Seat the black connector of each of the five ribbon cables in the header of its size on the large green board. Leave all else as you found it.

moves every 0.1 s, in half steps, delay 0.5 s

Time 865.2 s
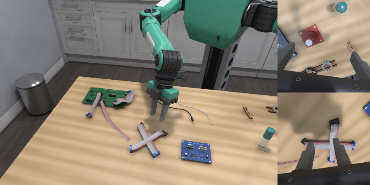C537 R519636384482596477570496428037e521580489 L629607375500600501429500571110e711573412

R501498504500500500500
hold
R500500503
R498506501
R497514500
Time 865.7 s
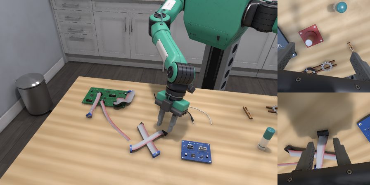C537 R522643381478594475574500433037e524583488 L629607375500600501429500571110e711573412

R494522499
R497524500500502500500
R498516501
R500510503e518516497
R499506506e512518499
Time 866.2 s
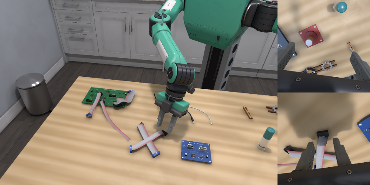C537 R522644381478595476575500433037e526584487 L629607375500600501429500571110e711573412

hold
R501500504
R501500504
R501500504500500500484
hold
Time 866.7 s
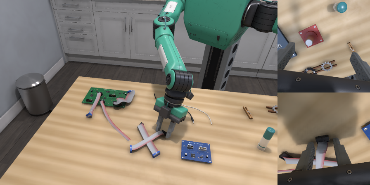C537 R521650380478595476574500433037e530588486 L629607375500600501429500571110e711573412

hold
hold
hold
R499500506500500500495
hold
